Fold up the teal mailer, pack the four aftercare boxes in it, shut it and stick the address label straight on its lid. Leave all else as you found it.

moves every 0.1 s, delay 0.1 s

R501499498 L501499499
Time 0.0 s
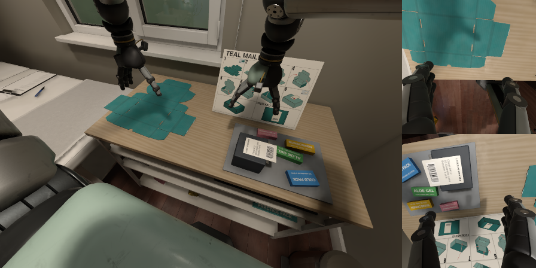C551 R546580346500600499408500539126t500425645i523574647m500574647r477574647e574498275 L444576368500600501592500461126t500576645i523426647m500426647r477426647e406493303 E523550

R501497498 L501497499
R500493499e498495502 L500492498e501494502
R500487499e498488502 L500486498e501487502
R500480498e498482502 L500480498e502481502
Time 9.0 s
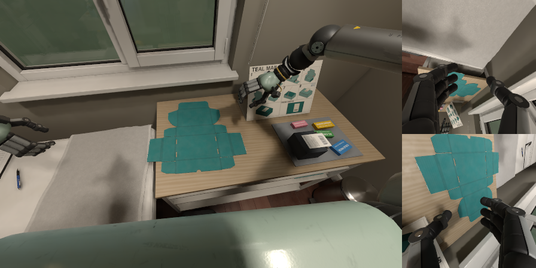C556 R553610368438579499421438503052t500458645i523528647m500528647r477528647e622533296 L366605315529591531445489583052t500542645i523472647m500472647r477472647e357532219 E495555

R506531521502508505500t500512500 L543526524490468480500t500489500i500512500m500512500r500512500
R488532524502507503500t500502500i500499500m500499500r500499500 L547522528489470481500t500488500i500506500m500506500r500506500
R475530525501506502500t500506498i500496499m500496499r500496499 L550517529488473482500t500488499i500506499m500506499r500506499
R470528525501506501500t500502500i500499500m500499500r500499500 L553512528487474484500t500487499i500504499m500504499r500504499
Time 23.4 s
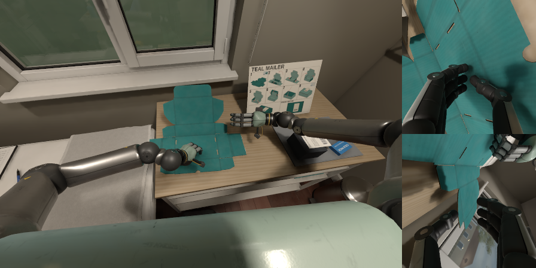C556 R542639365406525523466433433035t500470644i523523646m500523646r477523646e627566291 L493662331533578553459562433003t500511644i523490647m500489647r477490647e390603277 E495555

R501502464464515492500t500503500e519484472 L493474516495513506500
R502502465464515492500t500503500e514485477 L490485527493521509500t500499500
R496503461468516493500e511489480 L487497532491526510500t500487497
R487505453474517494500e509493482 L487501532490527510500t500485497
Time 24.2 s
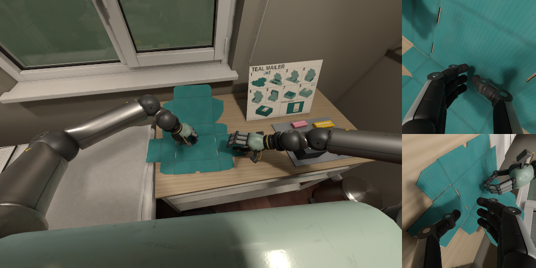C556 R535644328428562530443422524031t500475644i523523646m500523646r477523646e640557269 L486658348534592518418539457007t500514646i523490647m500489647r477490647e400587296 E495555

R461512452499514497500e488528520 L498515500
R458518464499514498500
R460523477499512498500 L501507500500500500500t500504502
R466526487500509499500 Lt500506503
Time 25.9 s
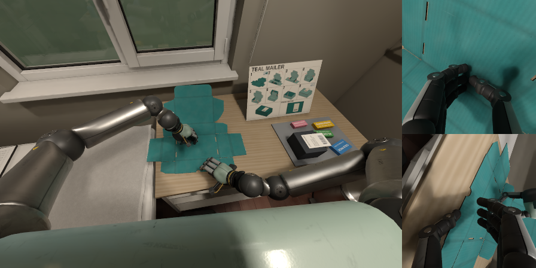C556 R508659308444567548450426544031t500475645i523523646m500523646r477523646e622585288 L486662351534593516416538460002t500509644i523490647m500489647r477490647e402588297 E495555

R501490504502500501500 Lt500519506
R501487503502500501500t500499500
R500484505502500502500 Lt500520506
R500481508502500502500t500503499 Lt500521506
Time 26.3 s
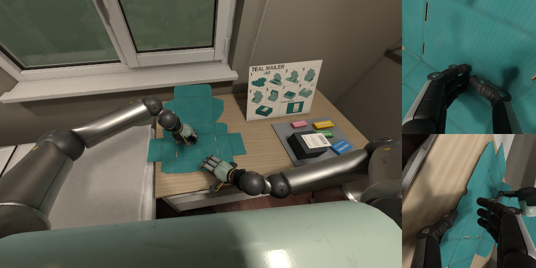C556 R508656309443566549451424543037t500469647i523523646m500523646r477523646e623584288 L487662351534592517417538460002t500509644i523490647m500489647r477490647e402588297 E495555

R500480510502500502500t500506498
R499481513503500502500t500509498
R498484516t500511498 Lt500521506
R497485519503500502500t500513498e501486507
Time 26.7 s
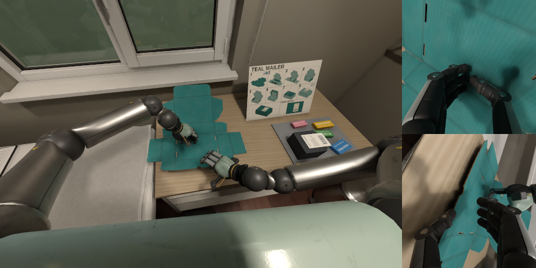C556 R509649313441563551453422542040t500466646i523523646m500523646r477523646e625580287 L486662351534592517417538460003t500510644i523490647m500489647r477490647e401588297 E495555

R497488521t500514497 Lt500521506
R496491524501499500500t500513497
R495496526t500511498
R495500526
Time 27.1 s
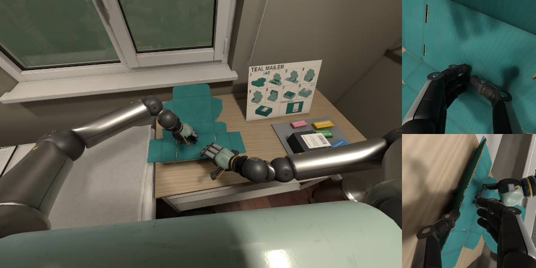C556 R508645320440562551454421541031t500475644i523523646m500523646r477523646e625574290 L486662351534592517417538460004t500511644i523490647m500489647r477490647e401588297 E495555

R497504523
R498507520t500503500
R498509517t500500501
R498510515t500497501
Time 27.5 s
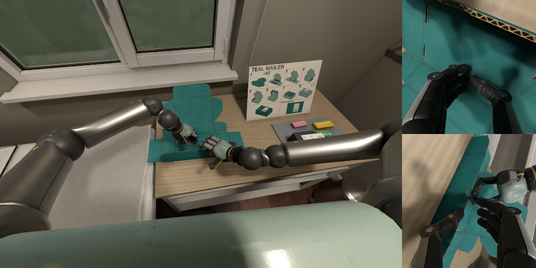C556 R507646329440562551453421540023t500482643i523523646m500523646r477523646e623573293 L486662351534592517417538460004t500511644i523490647m500489647r477490647e401588297 E495555

R498509511t500494502
R498506506t500492502
R499500499t500490502e498498503
R501492491t500490502
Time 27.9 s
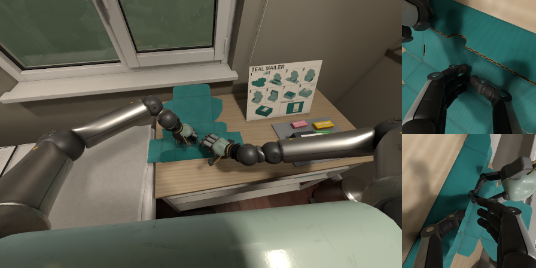C556 R506649334440561551453421540024t500482643i523523646m500523646r477523646e621573295 L487662351534592517417538460003t500511644i523490647m500489647r477490647e402588297 E495555

R502488481t500490502
R503488473t500491502 Lt500520506
R508492463500499499500t500493502
R516496452500495499500e521499472
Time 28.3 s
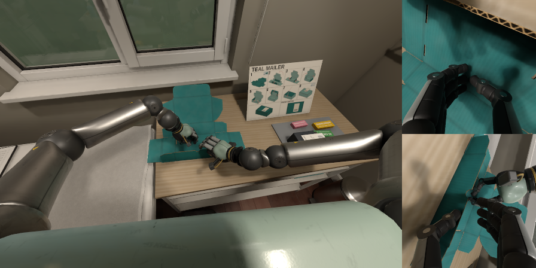C556 R507645326440562551453421540032t500473645i523523646m500523646r477523646e624573292 L487662351534592517417538460003t500511644i523490647m500489647r477490647e402588297 E495555

R530501452499488498500t500501500
R545504463498481497500t500504499
R553507476498475496500
R554509489498471497500 Lt500520505
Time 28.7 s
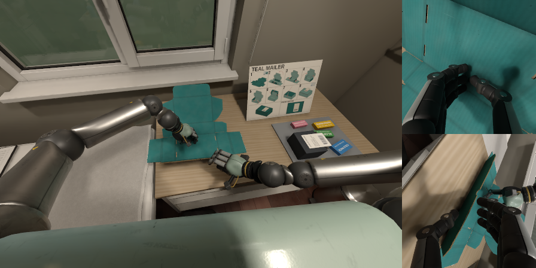C556 R520645308435564540445423532034t500471646i523523646m500523646r477523646e637566274 L487662351534592517417538460004t500511644i523490647m500489647r477490647e401588297 E495555

R546508499497472498500 Lt500519505
R536506506498476498500
R523504507499483499500t500501500
R511502504
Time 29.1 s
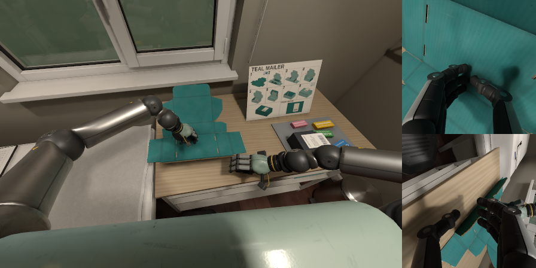C556 R539648305426566512434425509032t500474645i523523646m500523646r477523646e643557259 L486662351534592517417538460004t500511644i523490647m500489647r477490647e401588297 E495555

hold
hold
R499499500
hold
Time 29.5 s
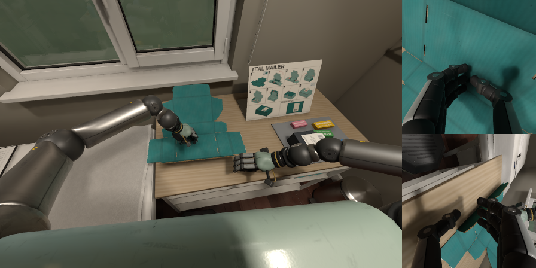C556 R542649306426567507434425505031t500474645i523523646m500523646r477523646e643557260 L486662351534592517417538460004t500511644i523490647m500489647r477490647e401588297 E495555

hold
R499500500
hold
Lt500518506
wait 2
R502510510500489500500t500503500i500497500m500497500r500497500
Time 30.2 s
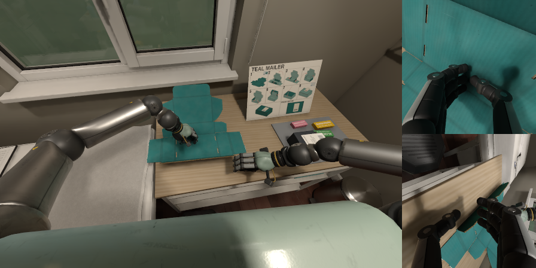C556 R542649306426567507433426506031t500474645i523523646m500523646r477523646e643557260 L486662351534592517417538460004t500511644i523490647m500489647r477490647e401588297 E495555

R504520520500480500500t500507500i500494500m500493500r500493500
R502524524500484500500t500510500i500491500m500490500r500490500
R498522521500493499500t500511500i500489500m500490500r500490500
R493510525t500506498i500498499m500498499r500497499
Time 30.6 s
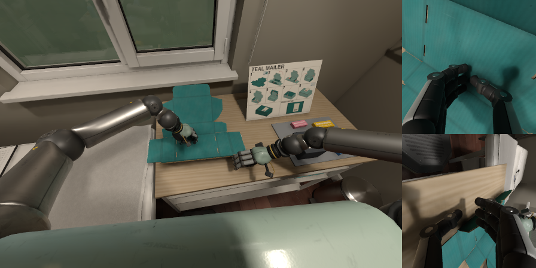C556 R543656313426566492434425493020t500480645i523519646m500518647r477518647e638560274 L486662351534592517417538460004t500511644i523490647m500489647r477490647e401588297 E495555

R488497533500500500500t500501500i500501500m500499500r500499500
R482490534t500502500i500499500m500498500r500497500
R475489530t500502501i500497501
R469491526m500497500 Lt500517506
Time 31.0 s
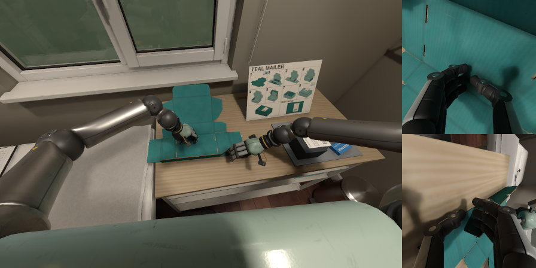C556 R538657325426566491434425492011t500485644i523515646m500514646r477512646e632562285 L486662351534593517417538460004t500511644i523490647m500489647r477490647e401588297 E495555

R466494523t500504499i500499500r500499500
R464500518t500512495i500495498m500494498r500494498
R464504511t500501500i500499500m500499500r500501500
R468508496t500498501i500504503m500501501r500502501 Lt500517505
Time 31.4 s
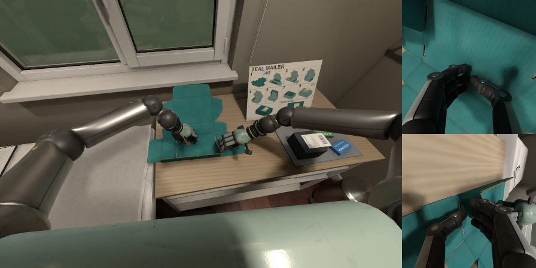C556 R525655336426567491434425492002t500490644i523507644m500510646r477509646e623564295 L486662351534593517417538460004t500511644i523490647m500489647r477490647e401588297 E495555

R478510483i500505503m500502501
R489507485
R497501497i500503502
R501496522
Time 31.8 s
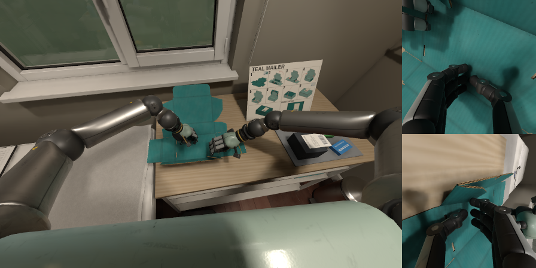C556 R515658332426567491434426492004t500489644i523511647m500510647r477510647e620568299 L486662350534592517417538460003t500510644i523490647m500489647r477490647e402588297 E495555

R504492542e484493517
R516492545500503500500i500499499
R531494538500505500500
R544497528500507500500i500498499
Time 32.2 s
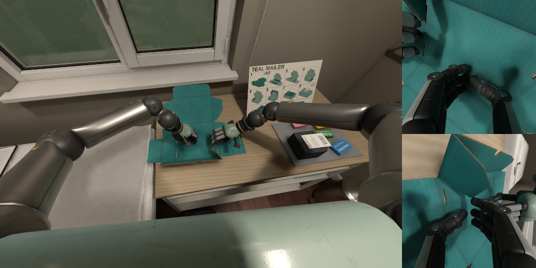C556 R519656346426567492434425493005t500488645i523512648m500511647r477510647e616566303 L487662350534592516417538460003t500510644i523490647m500489647r477490647e402588296 E495555

R550499522501508500500
R552502518501507500500
R549503519500507500500
R533504530500505499500e493499508
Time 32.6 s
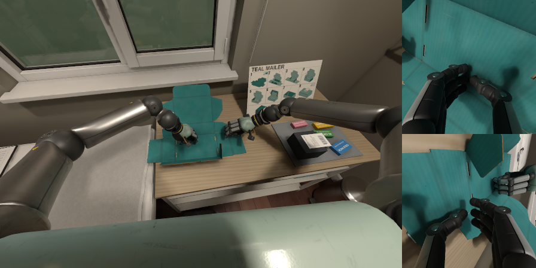C556 R539656357425567500433425500005t500488645i523511647m500511647r477510647e621565297 L486662350534593517417538460003t500510644i523490647m500489647r477490647e401588297 E495555

R515505542500503499500
R496505549
R483506546
R469505530
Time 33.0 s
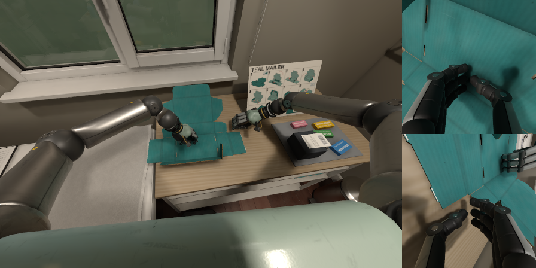C556 R548659374426567504433425503005t500488645i523510647m500511647r477510647e613567304 L486662350534593517416538460003t500511644i523490647m500489647r477490647e401588297 E495555

R461504509
R473500484 Lt500518506
R481496464i500510504
R481493455i500517507e528494481
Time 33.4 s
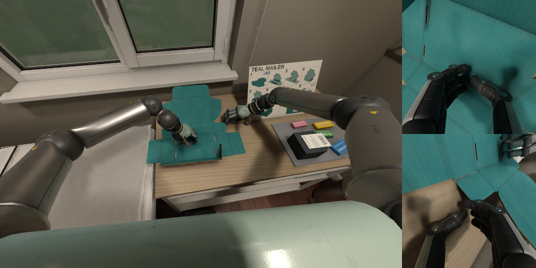C556 R537659380426567504433426503005t500488645i523497640m500511647r477510647e606569310 L486662350534593516416537460005t500513644i523490647m500489647r477490647e401588296 E495555

R474489460i500520509e522493483 Lt500513505
R466489462i500524511e514496489 Lt500512504
R459493465i500528513m500503502e507501493 Lt500510504
R457498471i500530513m500503502e500505499 Lt500509504
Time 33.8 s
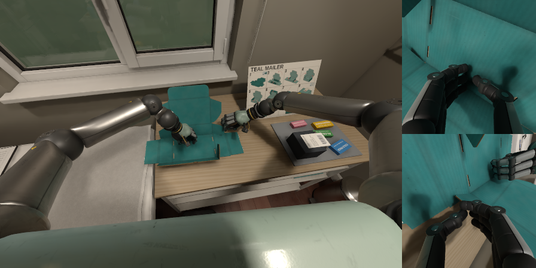C556 R530654365426567504433426504002t500488645i523495637m500508645r477510647e615566303 L485661351533593517416537460009t500516646i523490647m500489647r477490647e400588298 E495555

R462503480i500526509e494506504 Lt500509504
R471511493i500510503m500501500 Lt500510504
R479517505i500492498 Lt500510504
R489513507i500485496
